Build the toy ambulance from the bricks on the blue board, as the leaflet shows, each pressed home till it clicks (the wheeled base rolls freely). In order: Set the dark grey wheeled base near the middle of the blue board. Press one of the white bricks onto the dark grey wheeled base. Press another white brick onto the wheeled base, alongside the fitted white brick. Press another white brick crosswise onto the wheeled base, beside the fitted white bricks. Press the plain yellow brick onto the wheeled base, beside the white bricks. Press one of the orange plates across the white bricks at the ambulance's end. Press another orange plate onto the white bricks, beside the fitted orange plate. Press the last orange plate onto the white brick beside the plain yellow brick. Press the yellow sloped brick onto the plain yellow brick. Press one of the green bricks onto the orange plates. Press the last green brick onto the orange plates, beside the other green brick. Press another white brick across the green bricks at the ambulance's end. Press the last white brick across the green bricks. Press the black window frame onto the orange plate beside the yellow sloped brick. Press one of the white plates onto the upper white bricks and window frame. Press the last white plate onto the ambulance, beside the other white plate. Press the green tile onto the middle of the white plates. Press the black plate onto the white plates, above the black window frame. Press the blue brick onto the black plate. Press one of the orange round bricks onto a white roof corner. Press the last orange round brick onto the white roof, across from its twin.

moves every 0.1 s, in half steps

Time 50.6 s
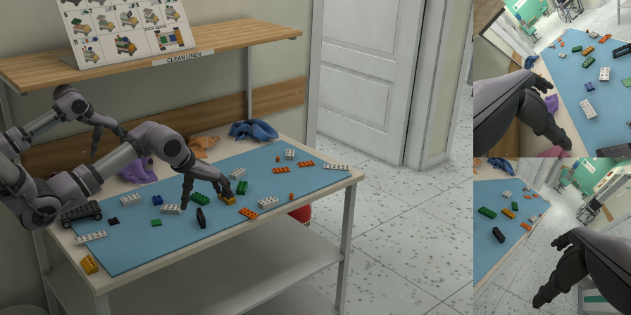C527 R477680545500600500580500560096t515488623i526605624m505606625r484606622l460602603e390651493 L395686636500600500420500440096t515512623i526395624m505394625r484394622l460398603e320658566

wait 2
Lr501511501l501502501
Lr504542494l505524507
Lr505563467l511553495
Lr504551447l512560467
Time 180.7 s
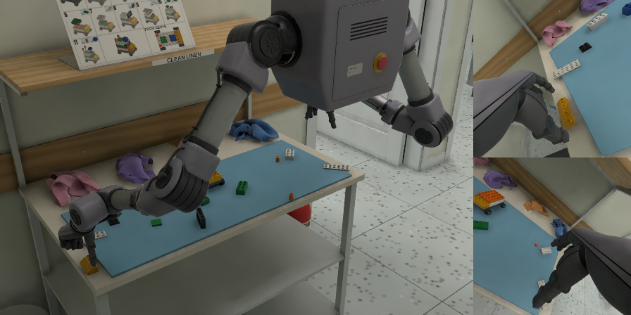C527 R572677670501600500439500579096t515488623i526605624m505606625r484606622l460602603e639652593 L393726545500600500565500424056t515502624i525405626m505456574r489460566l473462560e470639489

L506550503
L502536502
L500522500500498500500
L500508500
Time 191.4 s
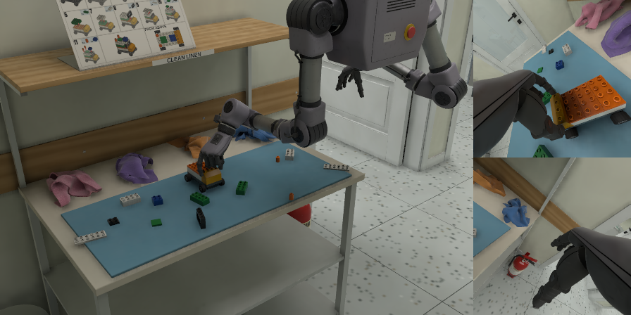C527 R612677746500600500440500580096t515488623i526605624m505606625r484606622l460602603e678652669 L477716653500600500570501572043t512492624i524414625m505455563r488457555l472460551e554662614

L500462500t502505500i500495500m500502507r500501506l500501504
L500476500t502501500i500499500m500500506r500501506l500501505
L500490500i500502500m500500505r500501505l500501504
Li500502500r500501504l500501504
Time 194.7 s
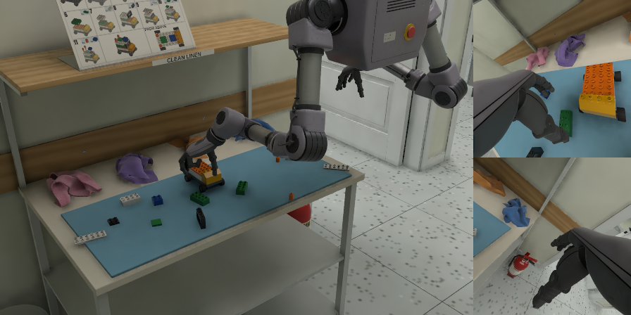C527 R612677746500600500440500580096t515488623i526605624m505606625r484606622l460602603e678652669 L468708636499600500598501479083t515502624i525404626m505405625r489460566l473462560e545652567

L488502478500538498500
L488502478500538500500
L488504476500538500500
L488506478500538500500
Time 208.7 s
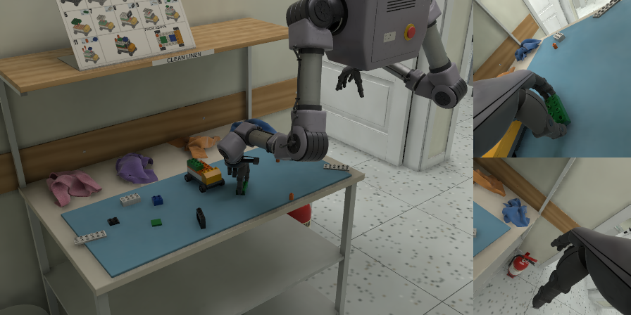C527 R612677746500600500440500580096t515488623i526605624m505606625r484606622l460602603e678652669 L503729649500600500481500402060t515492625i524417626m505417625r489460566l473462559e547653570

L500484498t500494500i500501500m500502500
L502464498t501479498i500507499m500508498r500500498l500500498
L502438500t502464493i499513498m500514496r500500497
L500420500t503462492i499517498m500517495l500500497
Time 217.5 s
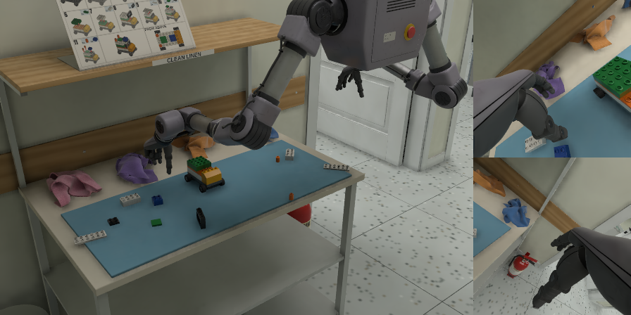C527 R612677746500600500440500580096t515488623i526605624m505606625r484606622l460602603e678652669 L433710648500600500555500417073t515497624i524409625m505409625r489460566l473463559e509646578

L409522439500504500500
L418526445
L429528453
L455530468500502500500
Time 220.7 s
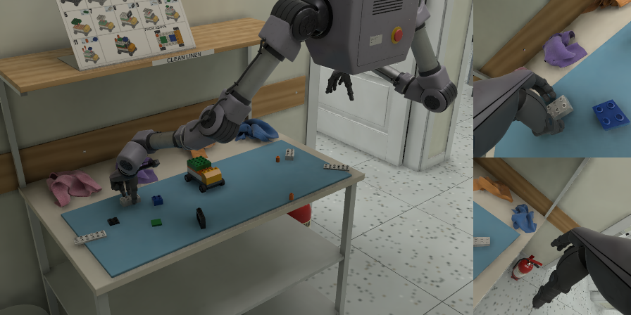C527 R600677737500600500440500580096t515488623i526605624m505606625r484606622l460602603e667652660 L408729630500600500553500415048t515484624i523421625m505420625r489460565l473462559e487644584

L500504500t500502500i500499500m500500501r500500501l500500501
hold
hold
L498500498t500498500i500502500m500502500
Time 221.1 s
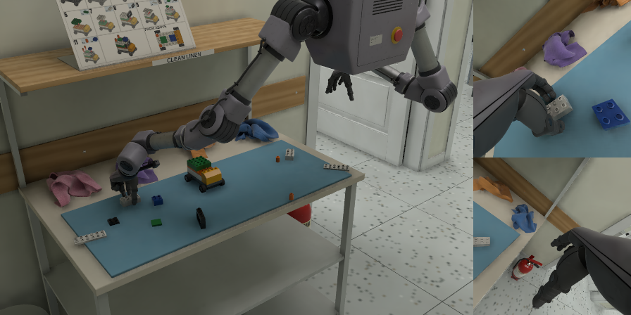C527 R600677737500600500440500580096t515488623i526605624m505606625r484606622l460602603e667652660 L408729630500600500553500415051t515486624i523421625m505420626r489460566l473462560e487644585

L496500497t500494500i499506500m500506499
Lt500491500i499509500m500509499
Lt500490500i499510500m500511500
Lt500490500i499511500m500511500
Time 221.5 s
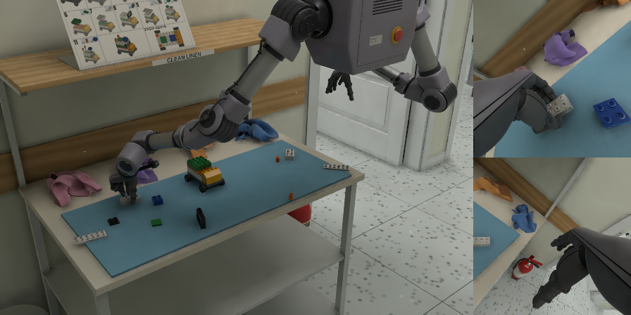C527 R600677737500600500440500580096t515488623i526605624m505606625r484606622l460602603e667652660 L408729630500600500553500415031t515476624i522431625m505430625r489460566l473462560e487644585

L500496502t500490500m500511500
L504484503t500496499i500503499m500502499
L509470506t502481494i499508497m500507496r500500497l500500498
L525456517t504468487i499514495m500513493
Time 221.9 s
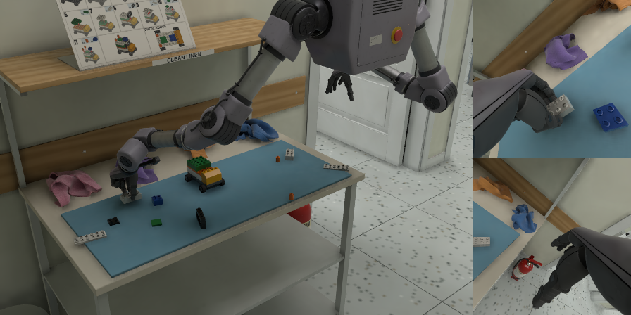C527 R600677737500600500440500580096t515488623i526605624m505606625r484606622l460602603e667652660 L409726631500600500553500415028t515475625i522433625m505433625r489460566l473462559e488644582

L543446534500498500500t504465485i499517494m500516492r500500497l500500497
L561448547t504465486i498519494m500518493r500500497
L571454555500496498500r500500497l500500498
L579460561r500500497l500500498
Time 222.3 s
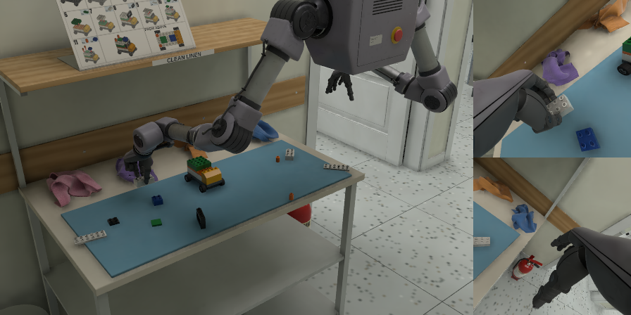C527 R600677737500600500440501580096t515488623i526605624m505606625r484606622l460602603e667652660 L422714641500600499555499416026t515474624i522433625m505433625r489460561l473462556e496646573

L580464563500496500500r500500497l500500498
L582468563
L582472565500496498500r500499497l500499498
L580476565500496498500
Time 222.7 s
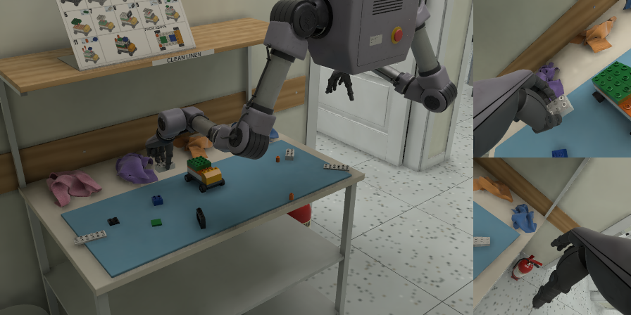C527 R600677737501600500440501580096t515488623i526605624m505606625r484606622l460602603e667652660 L438708653500600499557499418026t515474624i522433625m505433625r488459558l473462554e507653576

L582480565
L580484563500498500500r500499499l500499498
L580490563500496500500
L569496557
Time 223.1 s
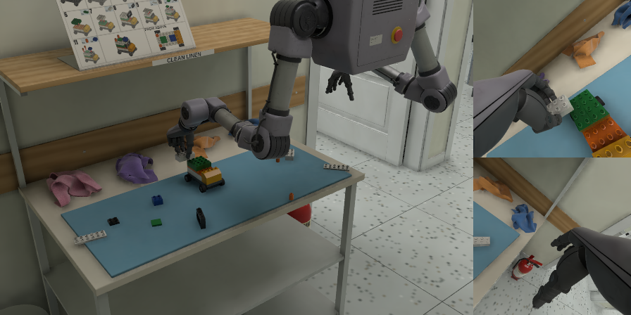C527 R600677737501600500440500580096t515488623i526605624m505606625r484606622l460602603e666652660 L455705666500600500559500419026t515474624i522433625m505433625r488458556l472461552e523660587

L559504547500498500500
L539512531
L525516517
L509510508
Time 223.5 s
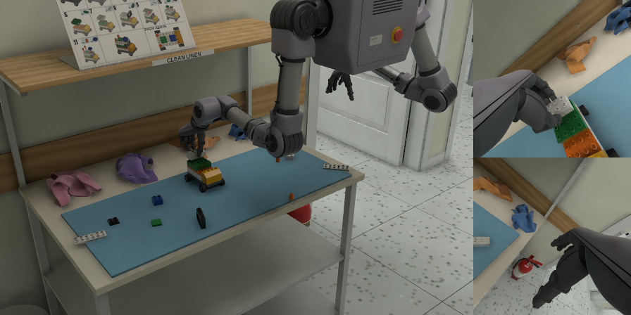C527 R600677737500600500440500580096t515488623i526605624m505606625r484606622l460602603e667652660 L462707672500600499559500420026t515474624i522433625m505433625r488458556l472461552e533662596

L504504503
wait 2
Lt505465486r500499499l501503502
hold
Ll501502502
hold
Ll500500501
hold
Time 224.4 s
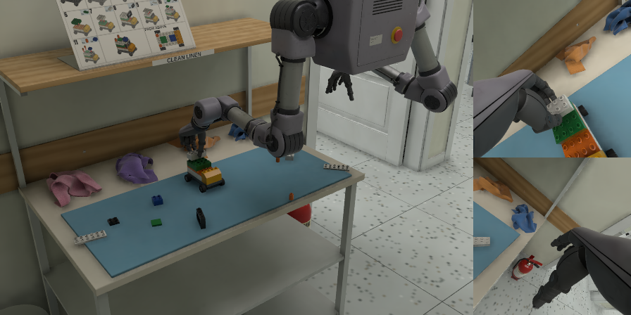C527 R600677737500600500440500580096t515488623i526605624m505606625r484606622l460602603e667652660 L462707672500600499559500420026t515474624i522433625m505433625r488457555l473464554e534662596

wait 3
L498506498502500498500
L496510497503502496500
L496510497
hold
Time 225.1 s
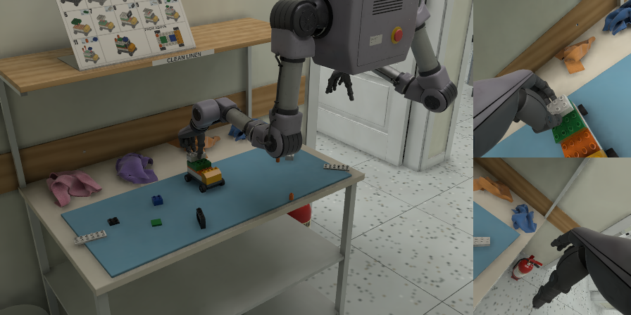C527 R600677737500600500440500580096t515488623i526605624m505606625r484606622l460602603e667652660 L462709672501600501559500419026t515474624i522433625m505433625r488457555l473464554e532662595

L500504500
L500504500
L500504500
hold
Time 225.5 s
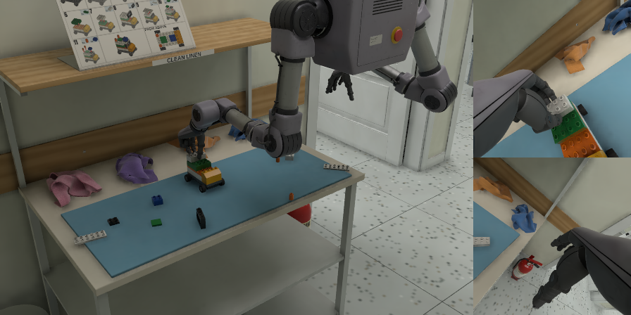C527 R600677737500600500440500580096t515488623i526605624m505606625r484606622l460602603e667652660 L462709672501600501559500419026t515474624i522433625m505433625r488457555l473464554e532662595

hold
hold
L500504498
L500506498
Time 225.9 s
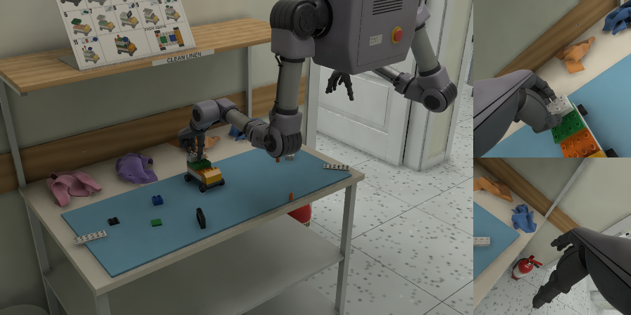C527 R600677737500600500440500580096t515488623i526605624m505606625r484606622l460602603e667652660 L462709672501600501559500419025t515474624i522433625m505433625r488457555l473464554e532662595

L503512496
L505518495498500498500
L508522491
L508528489
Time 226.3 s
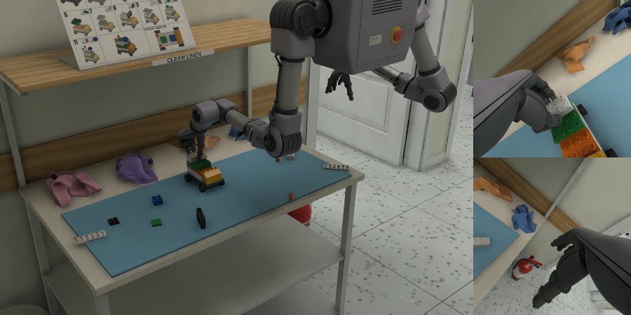C527 R600677738500600500440500580096t515488623i526605624m505606625r484606622l460602603e667652660 L462710672501600501559500419025t515474624i522433625m505433625r488457555l473464554e533662595

L510530488496500497500
L510528488
L510530490
L508528489
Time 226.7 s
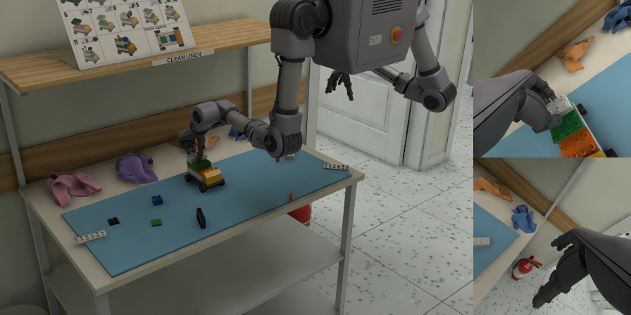C527 R600677738500600500440500580096t515488623i526605624m505606625r484606622l460602603e667652660 L462711672501600501558500419025t515474624i522433625m505434625r488457555l473464554e533662595

L505518493
L503510496498500498500
hold
hold
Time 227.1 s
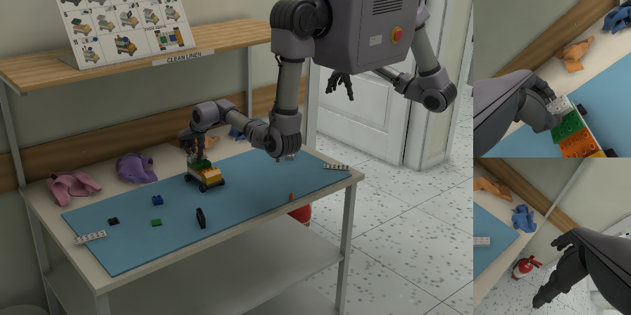C527 R600677737500600500440500580096t515488623i526605624m505606625r484606622l460602603e667652660 L462710672502600501558500419025t515474624i522433625m505434625r488457555l473464554e532662595

L503510496
hold
Lt503473491i499514496m500513495
L500506498500500500500t501491498i500505499m500505499
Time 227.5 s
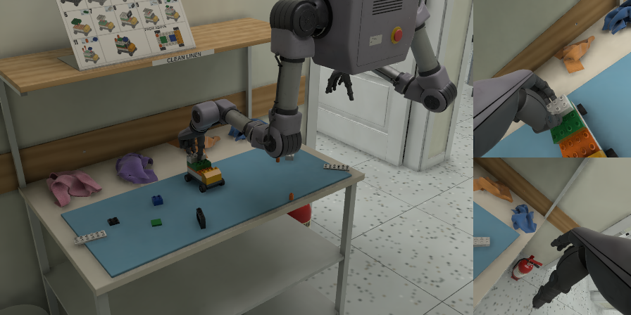C527 R600677737500600500440500580096t515488623i526605624m505606625r484606622l460602603e667652660 L462710672502600501558500419026t515474624i522433625m505434625r488457555l473464554e532662595

L498502500t500501500i500499500m500499500
hold
Li500499500m500499500
Lt500500499i500499500m500499500
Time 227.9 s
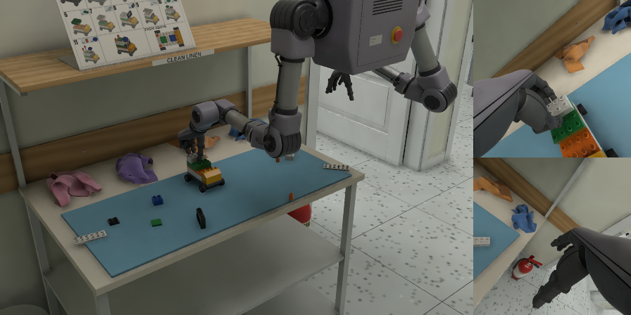C527 R600677737500600500440500580096t515488623i526605624m505606625r484606622l460602603e667652660 L462710672502600501558500419030t515476624i522432625m505432625r488457555l473464554e532662595

L500500500t500502500i500497500m500497500
Lt500506500i501493500m500493500r500501503l500500502
Lt500506500m500493500r500503506l500499503
L500500500t500504500i500497500m500496500r500502507l500499504
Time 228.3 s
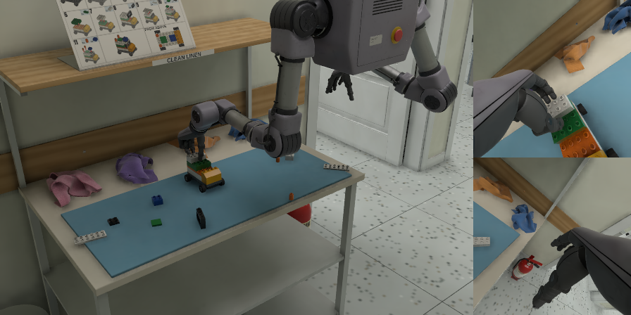C527 R600677737500600500440500580096t515488623i526605624m505606625r484606622l460602603e667652660 L462710672502600501558500419040t515481624i523426625m505426625r488458558l473463556e532662595

L500498500t500501500r500502506
L500484500t500503500i500497500m500497500r500500505
L502468500500502500500t500506500i501493500m500494500r500500503l500500501
L513462508500512500500t500509500i501490500m500491500r500500502
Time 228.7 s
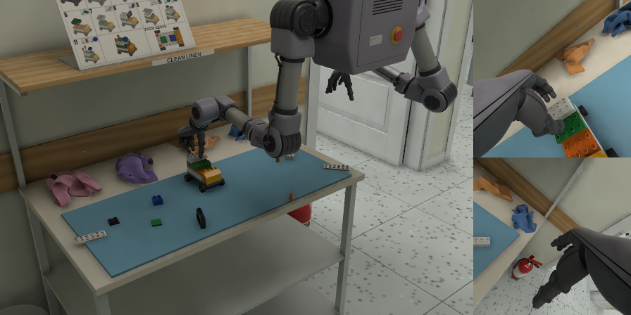C527 R600677737500600500440500580096t515488623i526605624m505606625r484606622l460602603e667652660 L462706672502600501557500418051t515486624i523420626m505420625r489460565l473463559e532662595

L527468517500522500500t500511500i501489500m500489500
L539478523500532500500t500512500i501489500m500489500
L542488526500536500500t500512500i501489500m500489500
L546494528500540500500
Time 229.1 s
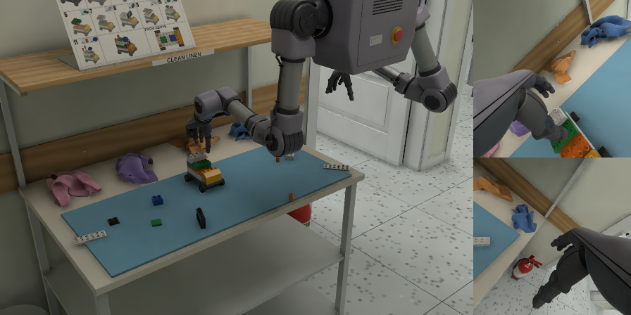C527 R600677737500600500440500580096t515488623i526605624m505606625r484606622l460602603e667652660 L470702677501600500537500407079t515500624i525406626m505407625r489460566l473463559e534662597

L546498528500538500500t500504500
L544500528500538500500
L544500526500538500500
L544502526500538500500
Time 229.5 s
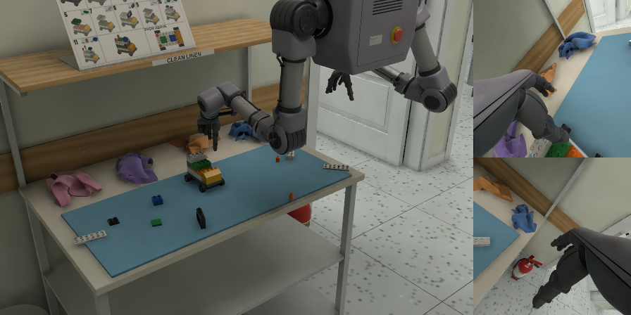C527 R600677737500600500440500580096t515488623i526605624m505606625r484606622l460602603e667652660 L479702682500600500511500401083t515502624i525404626m505405625r489460566l473463559e536662603

L544504526500536500500
L539508523500532500500
L531510520500526500500
L524514514500520500500
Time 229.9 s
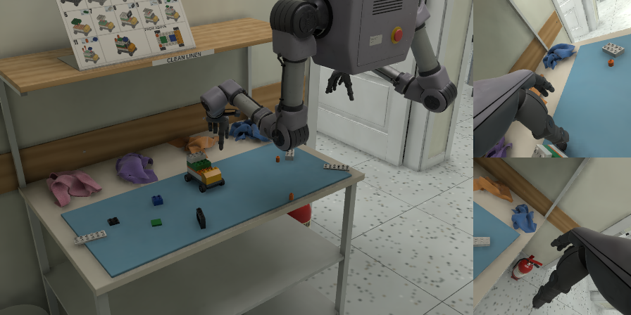C527 R600677737500600500440500580096t515488623i526605624m505606625r484606622l460602603e667652660 L486703686500600500491500400083t515502624i525404626m505405625r489460566l473463559e539661608

L515514509500514500500
L508510503
hold
hold
hold
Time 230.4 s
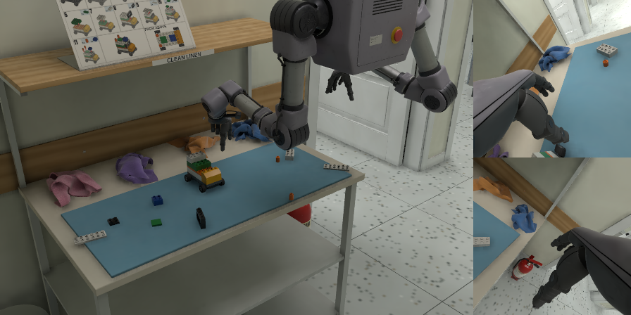C527 R600677737500600500440500580096t515488623i526605624m505606625r484606622l460602603e667652660 L488705688500600500485500401083t515502624i525404626m505405625r489460566l473463559e539661609

B499497500
B498488500
B495475500
B492461500
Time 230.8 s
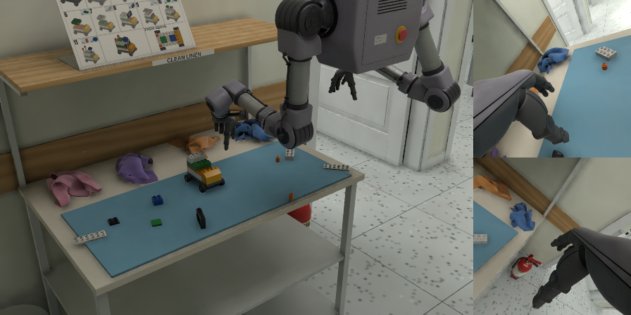C527 R606677740500600500440500580096t515488623i526605624m505606625r484606622l460602603e671652662 L493705690500600500485500401083t515502624i525404626m505405625r489460566l473463559e543661611

B489450500
B488443500
B487437501
B486435501
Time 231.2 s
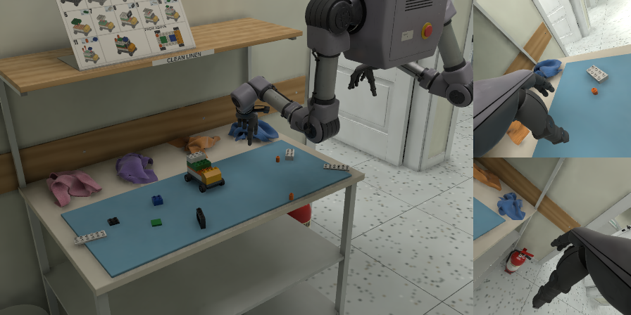C527 R625677749501600500440500580096t515488623i526605624m505606625r484606622l460602603e691652672 L513705699500600500485500401083t515502624i525404626m505405625r489460566l473463559e564661621

B486434501
B487440500
B489447500
B491455500
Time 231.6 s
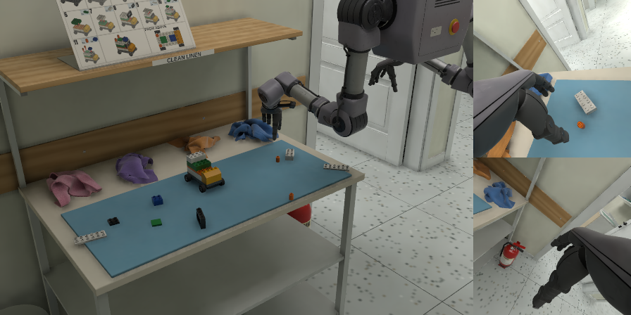C527 R651677761501600500439500580096t515488623i526605624m505606625r484606622l460602603e715652683 L538705712500600500485500401083t515502624i525404626m505405625r489460566l473463559e588661632

B493467500
B495479500
hold
hold
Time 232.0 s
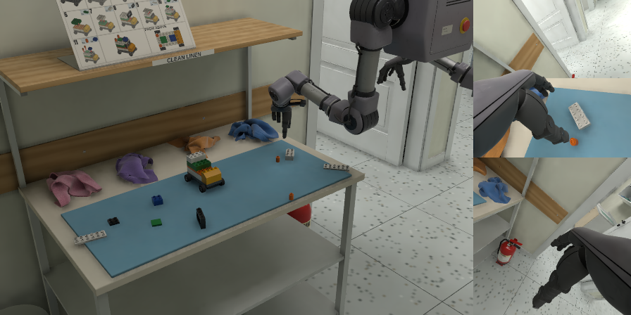C527 R658677765500600500439500580096t515488623i526605624m505606625r484606622l460602603e724652687 L545705715500600500485500401083t515502624i525404626m505405625r489460566l473463559e597661636

hold
hold
hold
hold
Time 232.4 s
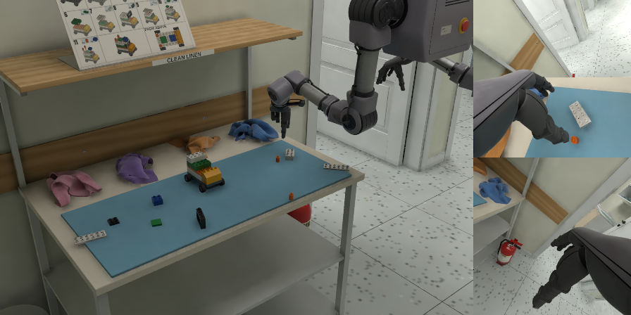C527 R657677764500600500439500580096t515488623i526605624m505606625r484606622l460602603e723652687 L545705714500600500485500401083t515502624i525404626m505405625r489460566l473463559e596661636

hold
L514516500
L529536499
L533556498
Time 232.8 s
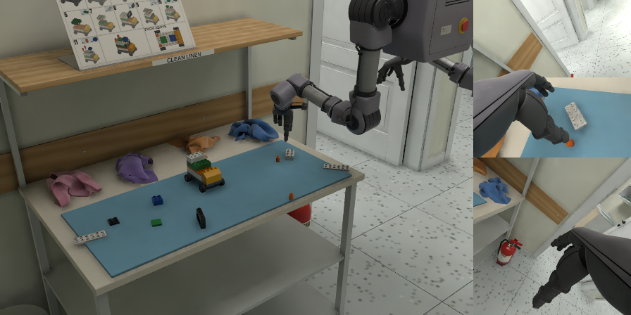C527 R657677764500600500439500580096t515488623i526605624m505606625r484606622l460602603e724652687 L547708714500600500485500401083t515502624i525404626m505405625r489460566l473463559e599661636

L527568499
L516574499
L510572500
L504562499
